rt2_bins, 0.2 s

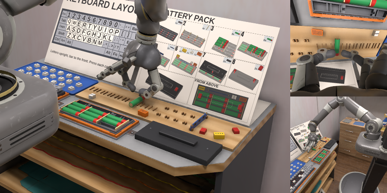R 659 97 50, 0 17 -99, 1 99 17, 15, tips 0 -20 158, 30 125 157, 0 18 160, -30 124 157. Base. Camera -289 -550 589, 76 49 -43, 55 -83 2

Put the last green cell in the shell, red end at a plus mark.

0 129 128 128 128 128 125 230 128 128 128 128 128 128 128 128 128 128 128 128 128 128 128
